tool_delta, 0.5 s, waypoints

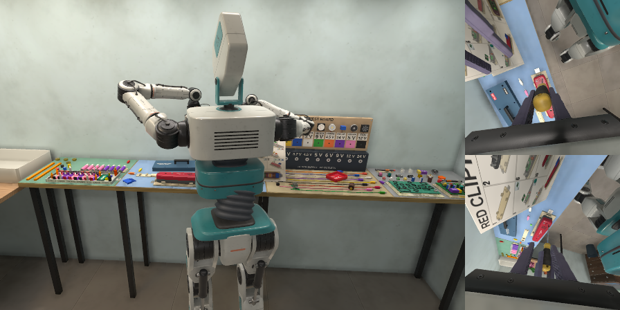R -67 457 1464, -66 73 -16, 24 0 -97, 44. L -181 487 1411, -1 100 0, -23 -1 -97, 35. Base. Camera 712, 1 35 94, 100 -2 0

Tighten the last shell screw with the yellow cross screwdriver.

R500499500500500500500 L501496505500500592466
